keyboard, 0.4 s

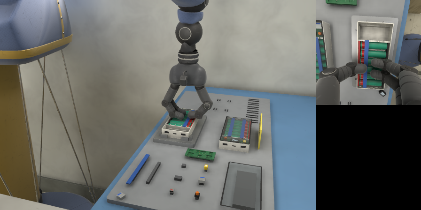R 91 389 903, 1 100 0, -95 1 31, 8, tips 0 -15 157, 15 16 161, -15 16 160. Base. Camera 433, 0 36 93, 100 0 0

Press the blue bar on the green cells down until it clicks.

> a10 r21 s18 z9 thumb 0 0 -1 index 0 1 0
